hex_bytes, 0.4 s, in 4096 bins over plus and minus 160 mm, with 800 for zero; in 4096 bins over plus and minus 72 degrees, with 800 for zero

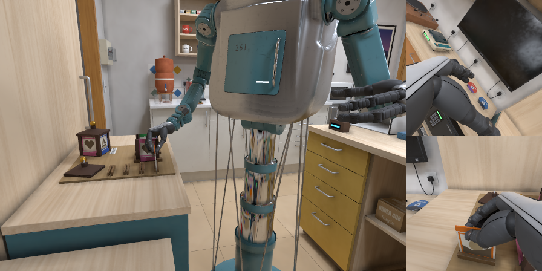R -179 289 882, 3 69 -72, -99 -9 -12, 0, tips 15 43 123, 24 55 125, 6 54 124. L 255 49 446, -91 15 38, 36 -16 92, 96, tips 15 12 123, 21 -106 124, 4 -106 125. Base. Camera 375, 0 25 97, 100 -1 0

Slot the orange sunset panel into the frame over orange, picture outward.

AC88685398138007EEFFF800800800800800800800800800800800800800800800000800800800800800800800800800800800800
